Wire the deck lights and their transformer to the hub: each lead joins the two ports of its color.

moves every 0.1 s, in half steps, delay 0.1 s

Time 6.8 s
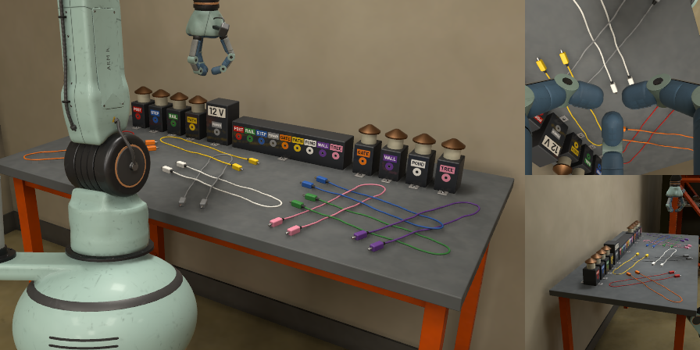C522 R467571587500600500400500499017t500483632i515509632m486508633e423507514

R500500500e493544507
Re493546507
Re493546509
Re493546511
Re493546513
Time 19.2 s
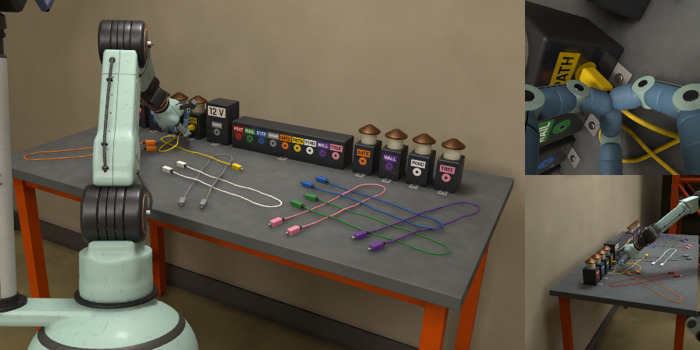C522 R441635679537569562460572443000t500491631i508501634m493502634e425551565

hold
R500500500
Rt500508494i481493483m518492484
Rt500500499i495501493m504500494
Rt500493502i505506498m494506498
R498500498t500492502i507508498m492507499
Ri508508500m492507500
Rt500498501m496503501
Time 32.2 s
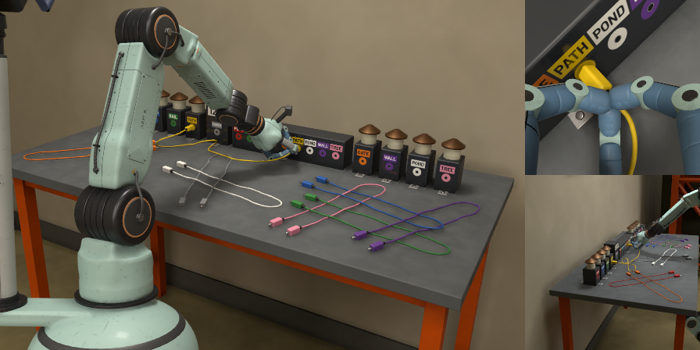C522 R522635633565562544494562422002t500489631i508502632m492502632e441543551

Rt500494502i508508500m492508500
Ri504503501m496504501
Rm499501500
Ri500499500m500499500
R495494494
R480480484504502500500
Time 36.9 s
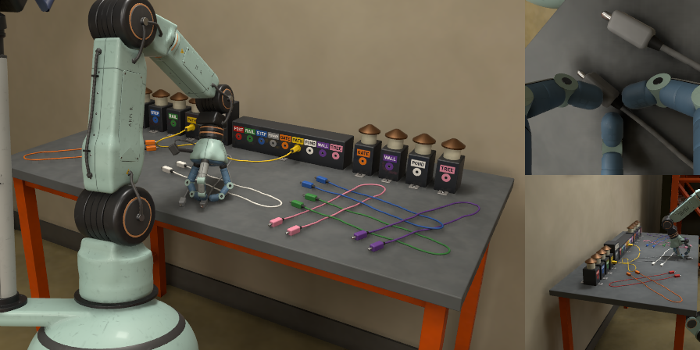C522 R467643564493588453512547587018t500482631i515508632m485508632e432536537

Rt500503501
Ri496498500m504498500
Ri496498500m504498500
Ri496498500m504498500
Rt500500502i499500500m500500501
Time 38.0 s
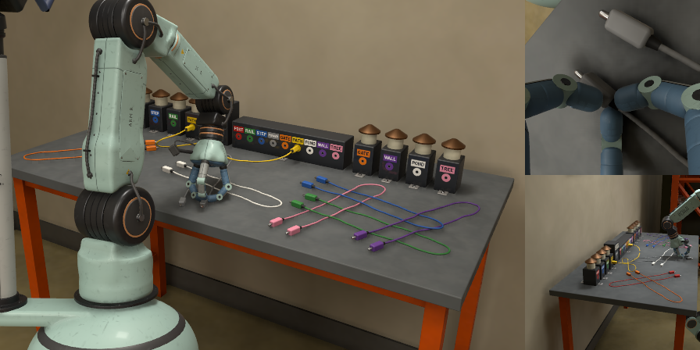C522 R467644565493588453512547587009t500484629i510505632m490505632e432536538

R500490498
R500482498
R500478500t500501500
R500472500t500503500i491496494m509497494
R500470500i491497495
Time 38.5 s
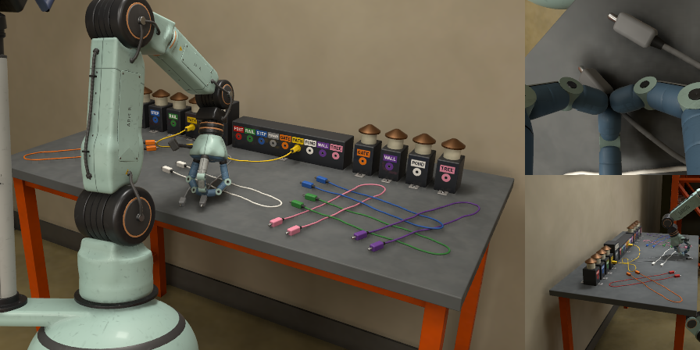C522 R467639564493588454512547588003t500488629i508502631m492502631e430536535

R500468500m509498495
R500472500t500502500i490498495m510497495
R500484500
Rt500502499i490497494
Rt500503499i489497493m511497493
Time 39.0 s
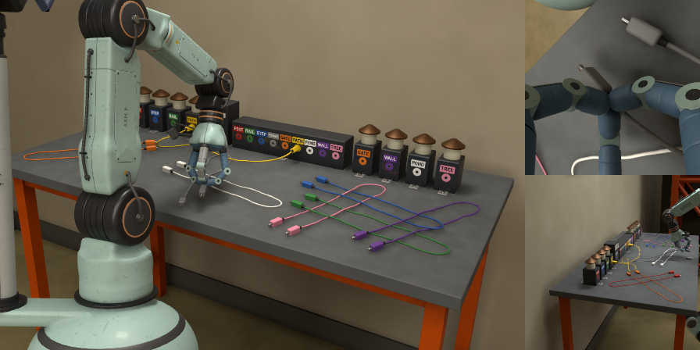C522 R467633564493588454512547587002t500489629i508501632m492501632e429535532

hold
R500498502502496498500t500506497i485495489m514495489
R503488510506488495500t500511493i479491482m521491482
R506482519509478493500t500512492i478490479m522490480
R511482529511470489500i477490479
R516486536511462489500t500512492m523490479
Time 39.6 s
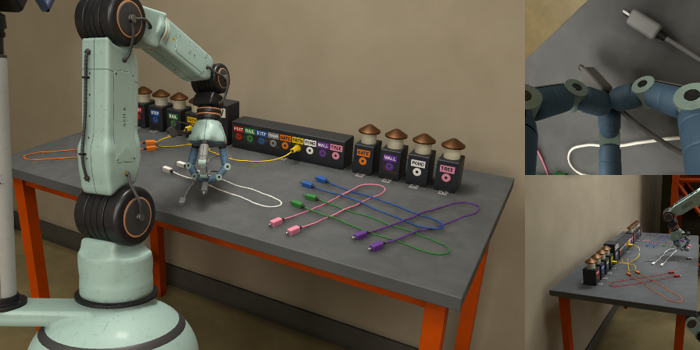C522 R468631567502591458503542591001t500491630i508501633m492501633e427534529

R517490542509454489500
R517494544507448487500i476490478
R517496542504446485500
R519496542502446486500t500513491m524489478
R517496542501446488500
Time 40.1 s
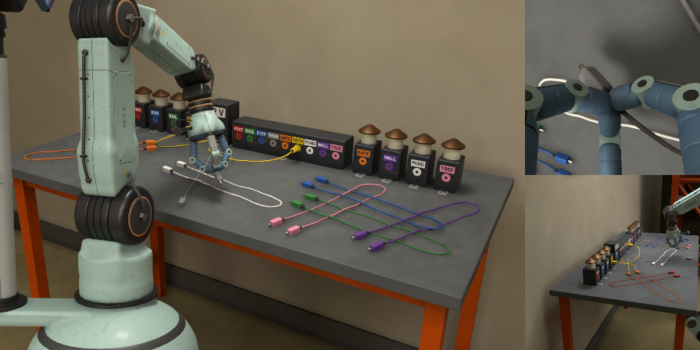C522 R474629579530591471467538586000t500491630i508501634m493502634e426533526

R517498540499446488500
R516500538496446486500t500513490i475489476m524489476
R516502538494446485500
R516502538492446485500
R518502536492448487500
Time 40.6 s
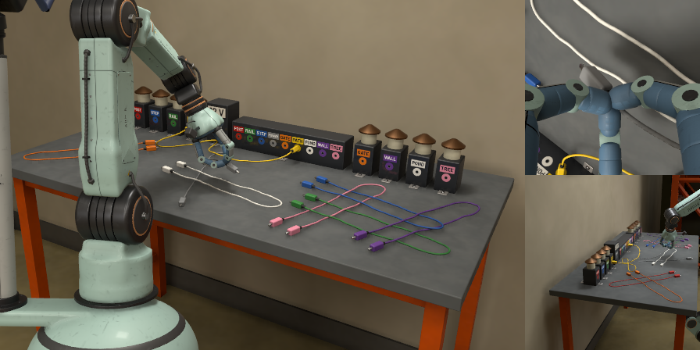C522 R479629590551585489434547559000t500491631i508501634m493502634e427533526

R518502538490448485500
R518502536488448485500
R516504536488448485500
R518504538486448483500
R519504540484450484500
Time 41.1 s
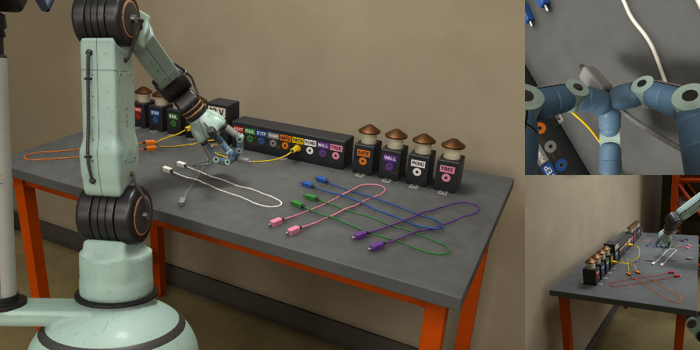C522 R484629601563577508423561517000t500491631i508501634m493502634e427534527

R519506540484450484500
R521506540484450484500
R523506542482450482500
R523506544482452482500
R523508544480452482500
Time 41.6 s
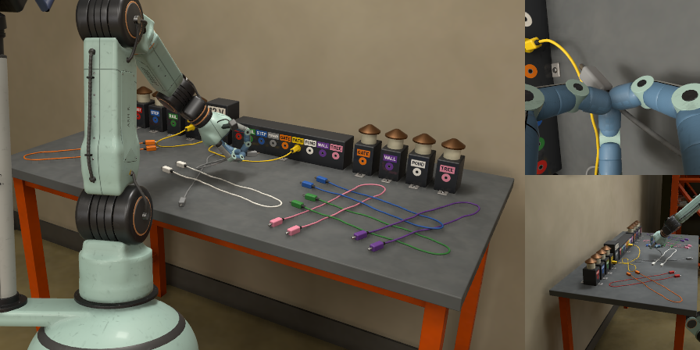C522 R490630613567570527436572472000t500491631i508501634m493502634e428535532

R525508545480452482500
R526510549480454482500
R528512553480456482500
R528514555480458482500
R528512551484464484500
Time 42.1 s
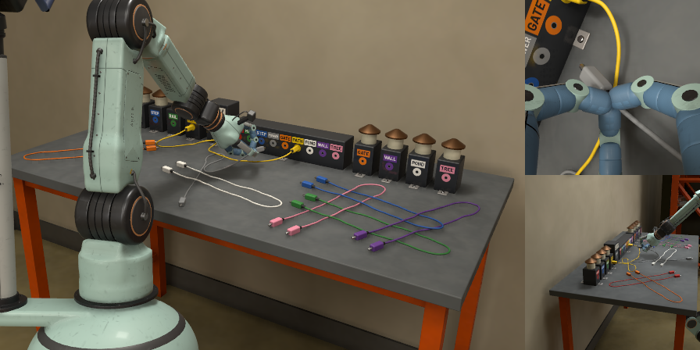C522 R497633627563566542469570436000t500491631i508501634m493502634e432538541

R525512547488472487500
R525510541493482493500
R517508530498490496500
R508502515
hold
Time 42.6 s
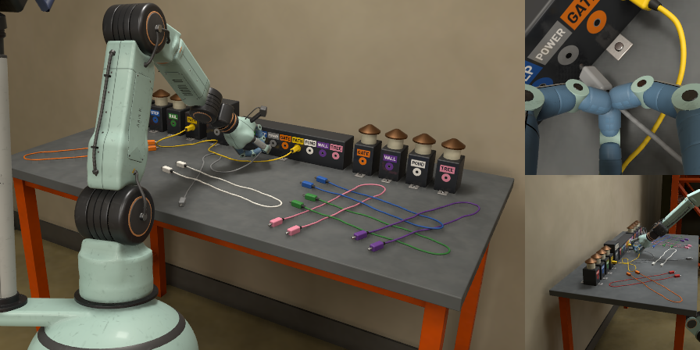C522 R502636638560564548488566426000t500491631i508501634m493502634e436541549

R500498500
hold
hold
hold
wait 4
R500498504504502498500
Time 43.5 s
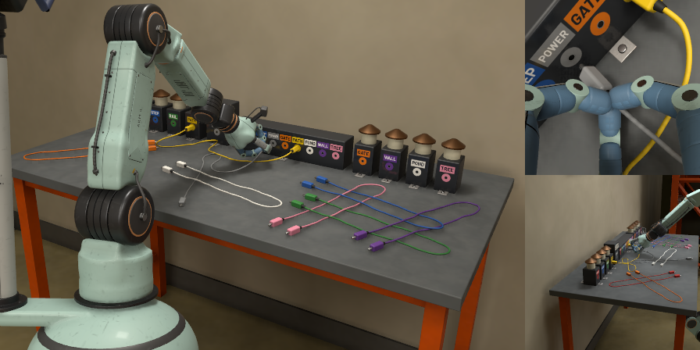C522 R502636638560564548488567426000t500491631i508501634m493502634e436541549

R503494508506502495500
R503494510
R505498509502500500500
R505500509502500500500
R507500509
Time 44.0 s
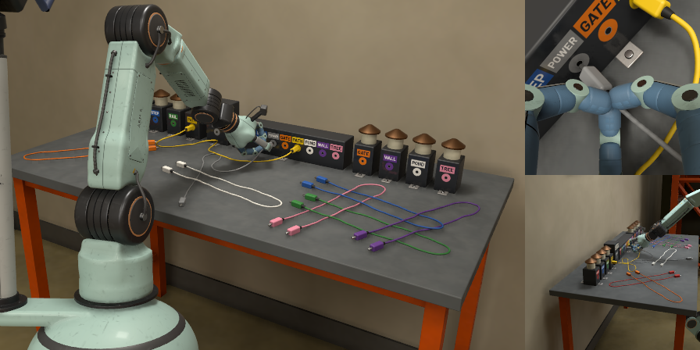C522 R503635641561562550488569429000t500491631i508501634m493502634e436542550

R505500511
R508500513
R510500515
R510500515
R510500517
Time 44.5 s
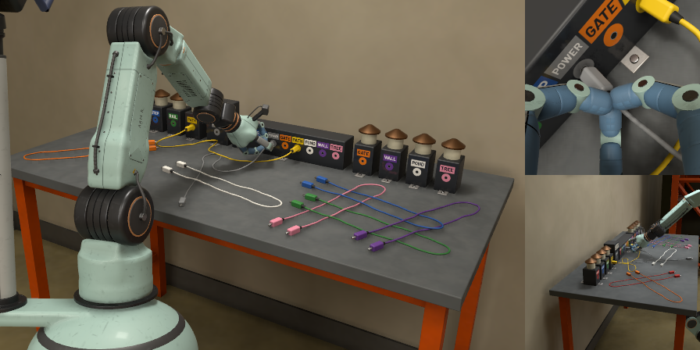C522 R504635642561561550488569429000t500492631i508502634m493503634e437543551

R510502517
R508500513
hold
R505500508
R500500500
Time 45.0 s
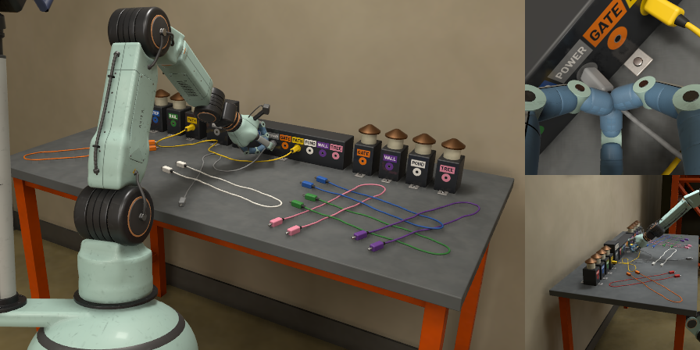C522 R505635643561561549488569429000t500492631i508502634m493503634e437543552

R500500498
R498500496
hold
hold
Rt500513489m524488476
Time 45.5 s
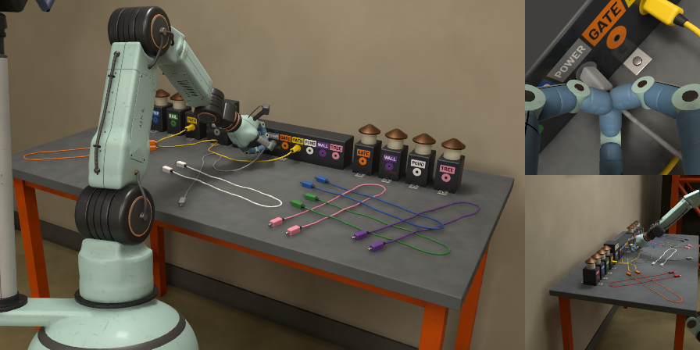C522 R504635643561561550489569429000t500492631i507501634m493502634e437543551

hold
Rt500513490
Rt500508493i482492483m518492483
Rt500499498i495500493m504500493
Rt500493501i506506498m494506498
Rt500492502i507508499m492507499
R498500498i508508500m492507501
Ri504503501m496503501
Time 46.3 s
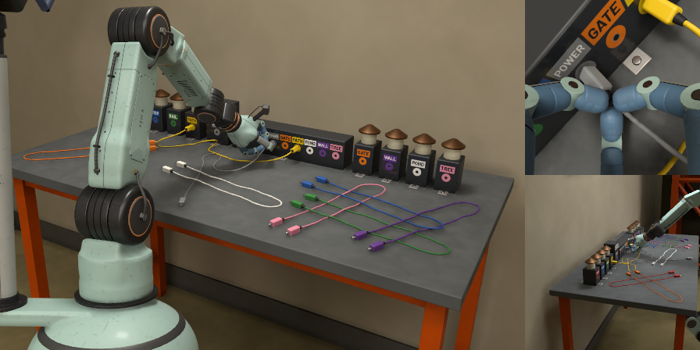C522 R504635642561561550489569429013t500485632i512507632m488507632e437542551

hold
hold
Ri499499500
Rm500499500
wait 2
R494484485502504502500
R488470467506508501500
